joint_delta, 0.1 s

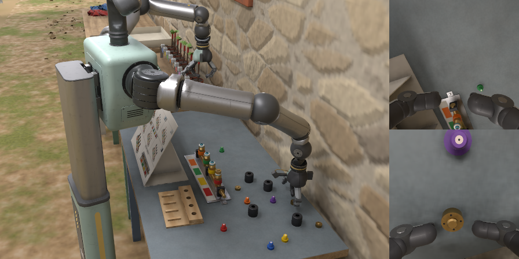R joints 83 37 -122 65 -53 10 60, 600 -350 18, 1 3 -100, 46 89 3, 33, tips 0 -26 129, 23 102 129, 0 25 131, -23 101 131. L joints 123 47 -126 94 -77 21 -82, 557 339 310, 1 -1 -100, 81 -58 1, 24, tips 0 22 129, 23 -102 129, 0 -20 130, -23 -102 129. Torso joints 859. Base. Camera -346 -1374 1006, 40 80 -45, 89 -45 0

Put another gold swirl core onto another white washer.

R484491500482510501496501t500500500i500500500m500500500r500503497 L500500500500500500500499t500500499i500500500m500500500r500500500 B500500500
